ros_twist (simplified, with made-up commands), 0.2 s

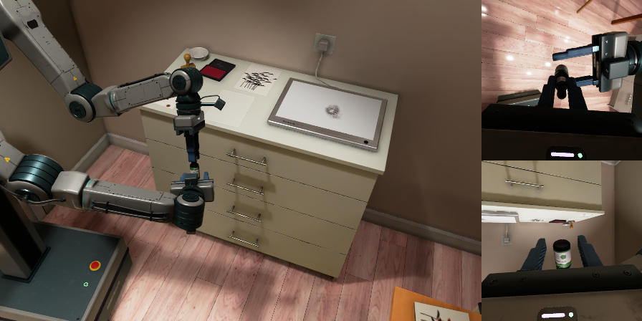R 708 3 1015, -20 89 -42, -97 -24 -5, 50. L 699 31 1069, 17 -47 -87, -6 -88 46, 19. Camera 968 -726 1865, -12 69 -71, 98 19 2

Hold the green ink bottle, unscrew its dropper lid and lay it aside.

right_twist: {linear: {x: -0.002, y: 0.012, z: -0.004}, angular: {x: 0.00, y: 0.00, z: 0.00}}
right_gripper: {position: 0.050}
left_twist: {linear: {x: 0.000, y: 0.000, z: 0.000}, angular: {x: 0.00, y: 0.00, z: 0.00}}
left_gripper: {position: 0.000}
